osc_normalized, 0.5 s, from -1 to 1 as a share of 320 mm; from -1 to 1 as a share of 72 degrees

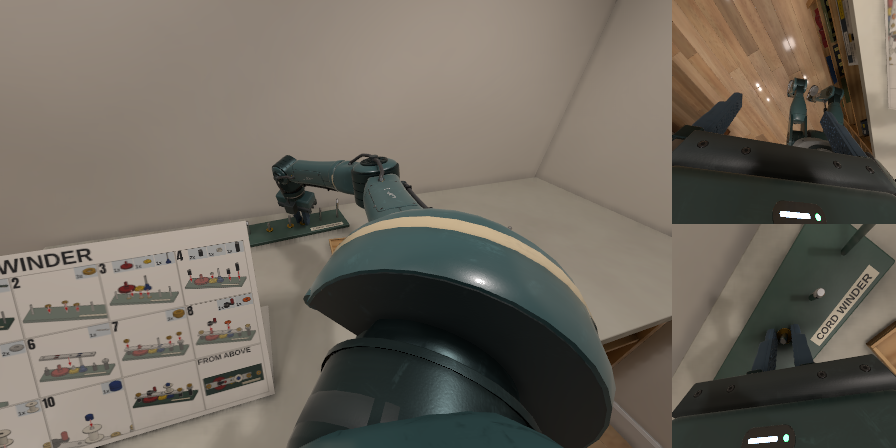R 456 -678 29, 1 -30 -95, -100 -2 -1, 21. L 306 295 338, 0 0 -100, 0 -100 0, 110. Base. Head -66 34. Camera 66 -80 492, 34 -75 -56, -91 -41 0

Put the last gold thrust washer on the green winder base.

[0.000, 0.000, 0.009, 0.000, 0.000, 0.000, 0.35, 0.000, 0.000, 0.000, 0.000, 0.000, 0.000, -1.00, 0.000, 0.000, 0.000, 0.000, 0.000]
